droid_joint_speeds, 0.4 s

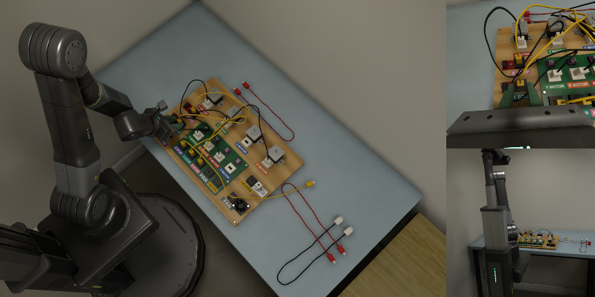R joints -31 39 123 49 -24 -20, 430 91 47, 62 0 -79, -1 -100 -1, 27. Torso joints 431. Base. Camera 230 -498 1237, 20 32 -93, 74 -67 -7

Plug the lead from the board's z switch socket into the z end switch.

[0.07, -0.29, 0.08, 0.07, 0.08, 0.20, 0.76, 0.000, 0.000, 0.000, 0.000]
